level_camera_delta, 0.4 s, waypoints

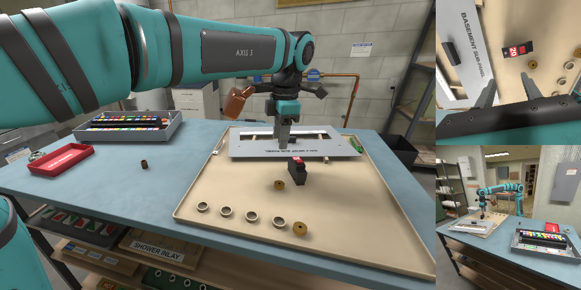R 159 270 497, -1 100 0, 1 0 -100, 53. Base. Camera 1268, -3 49 87, 100 6 0

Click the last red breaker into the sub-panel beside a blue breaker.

R548518466499499499500 B500500500
